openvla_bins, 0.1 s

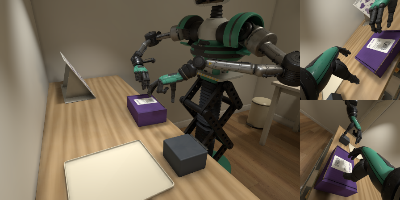R -29 -73 1027, 8 100 0, 25 -2 -97, 56, tips 15 11 124, 24 82 125, 6 83 125, -10 40 63, -21 39 59. L 54 -14 833, -26 88 40, 96 28 1, 93, tips 15 7 125, 24 -101 126, 7 -100 125, -10 -40 66, -21 -39 60. Base. Camera 475, 1 -92 -39

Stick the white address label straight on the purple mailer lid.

124 118 139 130 131 130 153 128 128 128 128 128 128 128 128 128 128 128 128 128 128 128 128 129 118 127 137 131 247 128 128 128 128 128 128 128 128 128 128 128 128 128 128 128 128 128 128
